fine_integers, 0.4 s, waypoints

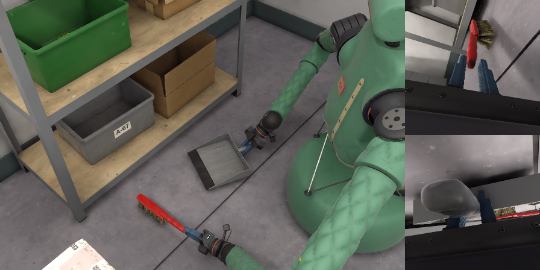R 433 -272 45, 65 23 -72, -33 94 0, 22. L 699 155 70, 79 -60 -8, -15 -6 -99, 22. Camera 663 1032 1548, -2 -69 -73, -100 5 -2
43308,-27218,4511,-3970,23532,1591,2181,69857,15459,6990,-10049,17226,-16916,2160

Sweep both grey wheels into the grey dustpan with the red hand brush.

39036,-35300,5306,-864,23701,397,0,69651,12383,7589,-13259,16521,-18652,48
